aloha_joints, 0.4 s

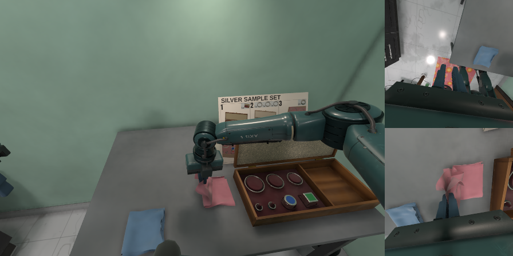R joints 86 29 -104 99 -96 74 70, 438 -91 86, 0 0 -100, 3 -100 0, 3. L joints 108 81 -91 123 -78 103 -137, 339 349 282, -1 0 -100, 1 -100 0, 16. Torso joints 426. Base. Head -8 37. Camera 115 -11 568, 79 -11 -60, -13 -99 0
[1.883, 1.420, -1.589, 2.144, -1.366, 1.796, -2.388, 0.15, 1.501, 0.498, -1.823, 1.733, -1.682, 1.298, 1.226, 0.02, 0.426, 0.000, 0.000, 0.000, -0.133, 0.650]

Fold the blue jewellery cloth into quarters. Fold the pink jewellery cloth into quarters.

[1.883, 1.421, -1.589, 2.144, -1.366, 1.795, -2.389, 0.15, 1.497, 0.441, -1.811, 1.705, -1.677, 1.308, 1.254, 0.00, 0.426, 0.000, 0.000, 0.000, -0.133, 0.650]
